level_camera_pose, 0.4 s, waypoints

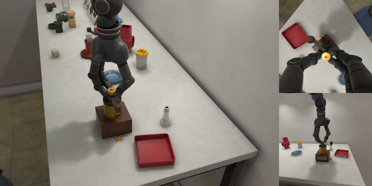R -76 464 643, 0 100 0, -89 0 45, 19, tips 0 -22 176, 15 19 178, -15 19 177. Base. Camera 618, 1 59 80, 100 -2 0
R481616411500600500411500545019t500500500i500500500m500500500 B500500500

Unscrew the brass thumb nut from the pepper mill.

R481616411500600500406500466003t500512496i500493497m500492497
